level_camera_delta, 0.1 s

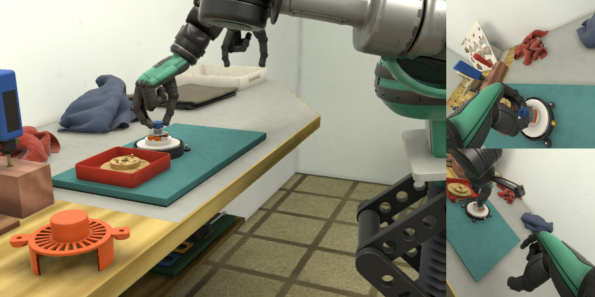R 47 160 1253, 0 100 -1, -100 0 9, 44, tips 15 6 125, 15 87 125, 7 43 74, -10 40 66, -22 39 60. L -138 251 1054, 0 100 -3, 96 1 29, 18, tips 16 -29 124, 24 -61 126, 6 -62 125, -10 -43 57, -22 -42 51. Base. Camera 339, 0 28 96, 100 2 0

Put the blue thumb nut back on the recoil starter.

R500500500500500500501t500500500i500500500m500500500r500500500l500500500 L500500498500559499485t500486496i499506498m500506498r499499499l500500500 B500500500
